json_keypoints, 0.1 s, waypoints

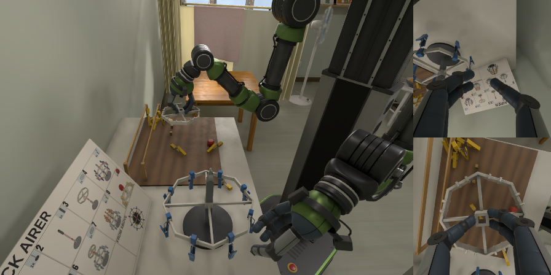R 406 -437 202, -7 -20 -98, -94 33 0, 19, tips 0 -18 145, 12 17 147, -12 17 146. L 630 153 259, 42 -42 -81, 88 42 23, 28, tips 0 23 145, 12 -22 147, -12 -22 146. Base. Camera 869 262 662, -53 -61 -58, -77 64 3
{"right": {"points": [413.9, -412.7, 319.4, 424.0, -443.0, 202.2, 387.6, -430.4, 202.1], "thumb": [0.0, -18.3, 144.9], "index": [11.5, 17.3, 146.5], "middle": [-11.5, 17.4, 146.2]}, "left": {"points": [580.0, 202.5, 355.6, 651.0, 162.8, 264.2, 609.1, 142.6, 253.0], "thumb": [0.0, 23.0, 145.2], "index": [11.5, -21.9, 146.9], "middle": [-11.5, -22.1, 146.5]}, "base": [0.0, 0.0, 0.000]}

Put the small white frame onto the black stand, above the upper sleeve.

{"right": {"points": [523.1, -295.3, 408.3, 537.1, -318.6, 290.8, 513.4, -319.8, 290.6], "thumb": [0.0, -4.0, 139.4], "index": [11.5, 3.4, 141.9], "middle": [-11.5, 4.5, 141.7]}, "left": {"points": [580.0, 202.7, 355.4, 650.4, 162.6, 263.9, 609.6, 142.9, 253.0], "thumb": [0.0, 22.5, 145.1], "index": [11.5, -22.5, 146.8], "middle": [-11.5, -21.4, 146.3]}, "base": [-0.2, -0.3, 0.000]}
